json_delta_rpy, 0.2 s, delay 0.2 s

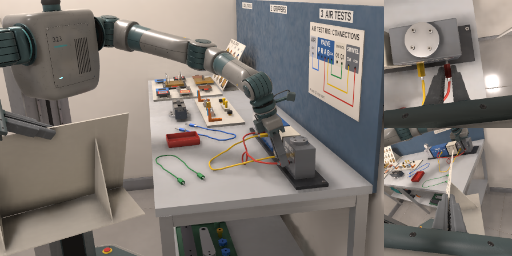R 522 -425 1163, 14 86 -49, 76 -41 -50, 3. L 847 168 928, 23 21 -95, 66 -75 -1, 15. Base. Camera 1333 -977 1450, -56 77 -31, 82 57 -6

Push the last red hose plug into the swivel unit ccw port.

{"right": {"position": {"x": 0.8, "y": 0.3, "z": -0.2}, "grip": 0.00}, "left": {"position": {"x": -1.1, "y": -1.3, "z": -0.6}, "grip": 0.00}}
